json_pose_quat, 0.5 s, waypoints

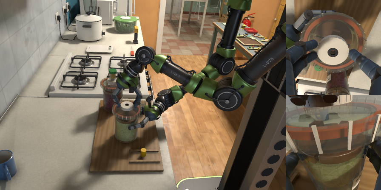R 586 -15 107, 97 21 -16, 21 -98 0, 99, tips 0 -59 145, 12 57 146, -12 57 146. L 591 -13 195, -1 0 -100, 100 6 -1, 54, tips 0 36 145, 12 -35 147, -12 -36 147. Base. Camera 669 843 774, -14 -84 -53, -99 13 6
{"right": {"position": [0.586, -0.015, 0.107], "rotation": [0.068, -0.756, -0.079, -0.646], "gripper": 0.099, "thumb": [0.000, -0.059, 0.145], "index": [0.012, 0.057, 0.146], "middle": [-0.012, 0.057, 0.146]}, "left": {"position": [0.591, -0.013, 0.195], "rotation": [0.001, -0.684, -0.729, 0.004], "gripper": 0.054, "thumb": [0.000, 0.036, 0.145], "index": [0.012, -0.035, 0.147], "middle": [-0.012, -0.036, 0.147]}, "base": [0.000, 0.000, 0.000]}

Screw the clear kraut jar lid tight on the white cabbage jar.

{"right": {"position": [0.586, -0.016, 0.107], "gripper": 0.085, "thumb": [0.000, -0.032, 0.145], "index": [0.012, 0.037, 0.147], "middle": [-0.012, 0.036, 0.147]}, "left": {"position": [0.590, -0.012, 0.195], "rotation": [0.002, -0.271, -0.963, -0.001], "gripper": 0.061, "thumb": [0.000, 0.040, 0.145], "index": [0.012, -0.039, 0.147], "middle": [-0.012, -0.039, 0.147]}}
